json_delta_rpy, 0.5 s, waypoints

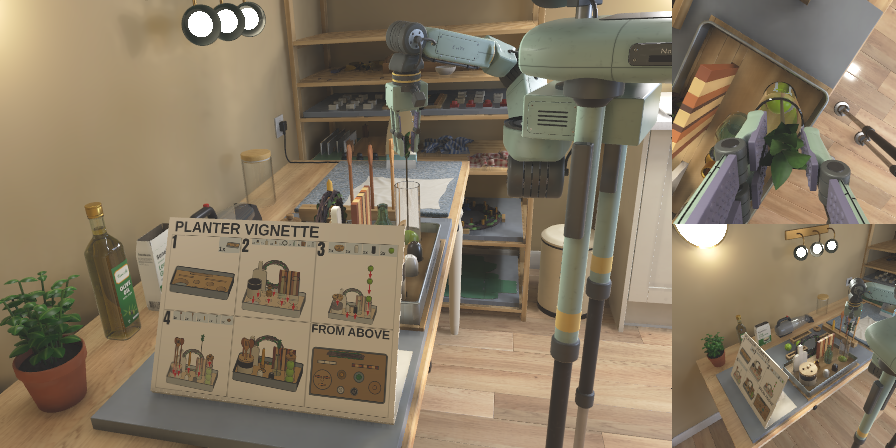R 530 -2 295, 6 -6 -100, -64 -77 1, 25. Base. Camera -116 1152 625, 56 -74 -37, -81 -58 -7

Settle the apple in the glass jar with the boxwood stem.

{"arm": {"position": {"x": 0.2, "y": -0.4, "z": 1.7}, "rotation": {"roll": 2.2, "pitch": 1.1, "yaw": 0.0}, "grip": 0.11}, "base": {"forward": 0.0, "left": 0.1, "turn_left": 0.0}}
